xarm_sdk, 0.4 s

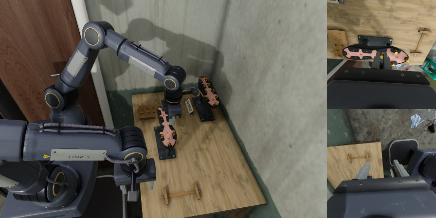R 356 -258 230, 0 0 -100, -100 0 0, 70. L 519 27 196, 0 0 -100, 0 -100 0, 8. Base. Camera 379 -559 869, 12 70 -71, 99 -16 1
right.set_servo_cartesian([356.1, -257.9, 230.2, 180.0, -0.2, -90.0])
right.set_gripper_position(539)
left.set_servo_cartesian([518.7, 27.4, 196.2, -180.0, 0.0, 0.2])
left.set_gripper_position(65)
base.move(0.0, 0.0, 0.0)

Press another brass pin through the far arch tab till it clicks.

right.set_servo_cartesian([356.0, -257.8, 230.3, 180.0, -0.2, -90.0])
left.set_servo_cartesian([518.5, 26.1, 190.2, -180.1, -0.1, 0.1])
left.set_gripper_position(3)
base.move(0.2, 0.0, 0.0)
